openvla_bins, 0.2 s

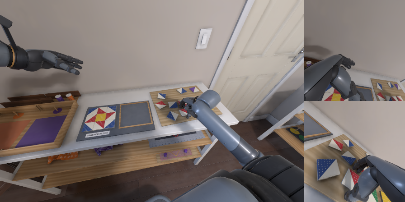R 206 64 676, -1 71 70, -19 -69 70, 68, tips 17 6 124, 28 90 125, 6 90 124, -13 40 66. L -290 -129 424, 77 26 58, 42 48 -77, 96, tips 17 13 122, 29 -106 124, 6 -107 125, -18 -107 121. Camera 531, 0 -73 -68

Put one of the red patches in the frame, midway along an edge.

128 131 130 128 128 128 181 128 126 128 128 127 128 128 128 128 128 128 128 128 128 128 128 128 128 255 128 128 128 128 128 128 128 128 128 128 128 128
